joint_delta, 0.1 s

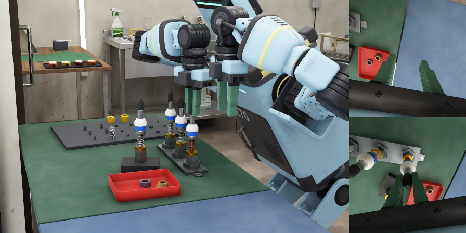R joints 137 -3 -77 98 -73 100 -100, 349 93 184, 0 1 -100, -39 92 1, 17. L joints 155 69 -85 123 121 -113 60, 354 323 242, 0 1 -100, 1 100 1, 46. Torso joints 353. Base. Camera 882 1385 531, -34 -91 -25, -94 35 1

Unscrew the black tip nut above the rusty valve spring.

R471491523497479532227483 L500499500500500500500500 B500500500
